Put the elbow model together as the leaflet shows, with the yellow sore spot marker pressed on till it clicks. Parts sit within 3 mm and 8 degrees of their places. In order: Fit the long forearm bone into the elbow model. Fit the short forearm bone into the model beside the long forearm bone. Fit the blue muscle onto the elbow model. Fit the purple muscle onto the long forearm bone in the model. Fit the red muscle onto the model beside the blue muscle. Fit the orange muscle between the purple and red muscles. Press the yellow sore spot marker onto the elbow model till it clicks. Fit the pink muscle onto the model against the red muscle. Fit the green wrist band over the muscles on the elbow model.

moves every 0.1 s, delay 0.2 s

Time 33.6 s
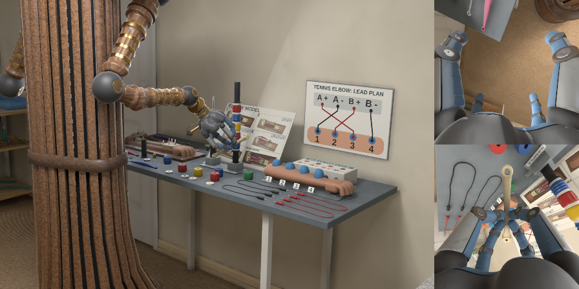C514 R517640807561574527558435549015t500483678i517501677m501517677r484499677e411569707 L307634936510599506546501411196t500610679i610500679m500390679r390500679e282585831

R467499537512496510500t501508495m494492496e508502499
R467499539511496511500
R467500539510496512500
R468500539509496513500
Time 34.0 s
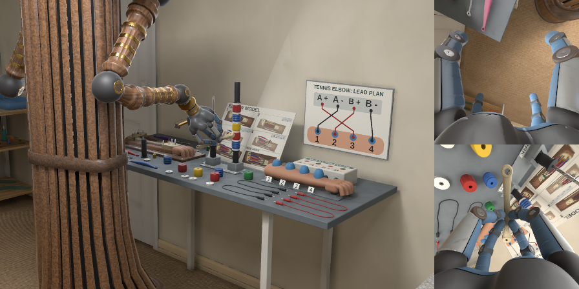C514 R500639827549574546565434538015t500483678i517501677m501517677r483499677e412570708 L307634936510599506546501411196t500610679i610500679m500390679r390500679e282585831

R468501539508496513500
R469501540507496512500
R469501541506497512500
R470502541504497512500
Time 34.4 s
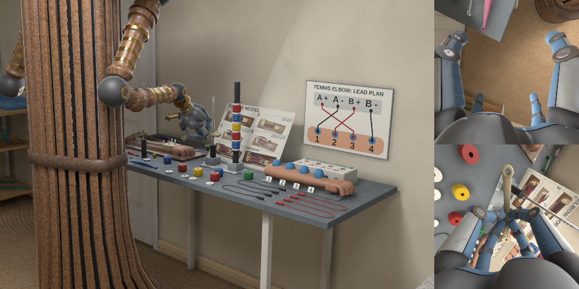C514 R485639846533575558574442533015t500483677i517501677m501517677r483499677e417576713 L307634936510599506546501411196t500610679i610500679m500390679r390500679e282585831

R470501541503498511500
R470501542500499511500
R471502542497499511500e515523540
R471502543495499511500
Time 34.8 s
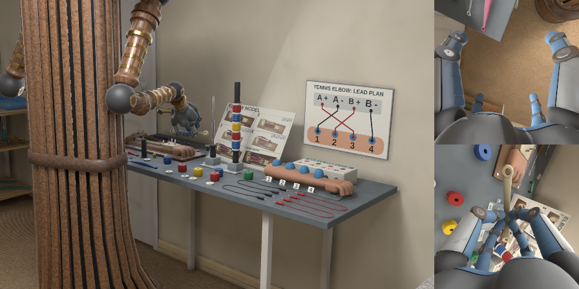C514 R471640866519575563583453532015t500483677i517501677m501517677r483499677e421585726 L307634936510599506546501411196t500610679i610500679m500390679r390500679e282585831

R471502543494500510500t501508496m493492496r506506497
R472502544493502509500
R472502544491502508500
R473502543490503507500
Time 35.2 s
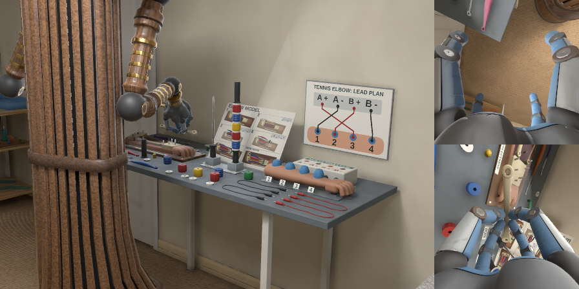C514 R458642886507582557589469534015t500483678i517501677m500517677r483499677e429595748 L307634936510599506546501411196t500610679i610500679m500390679r390500679e282585831

R473502543490504507500
R475503541489505506500
R477502540489505505500
R477503539489506505500
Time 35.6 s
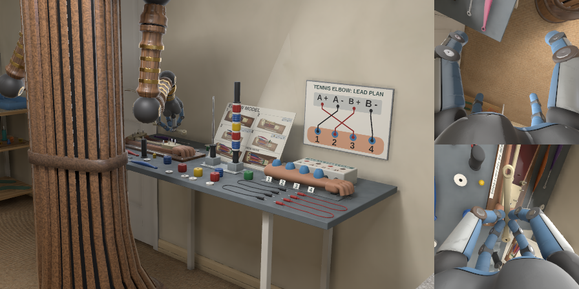C514 R446643906501590544593484532015t500483678i517501677m500517677r483499677e442599776 L307634936510599506546501411196t500610679i610500679m500390679r390500679e282585831

R477504539489507504500
R477504539489507503500
R477506539488508503500
R479507538488509503500
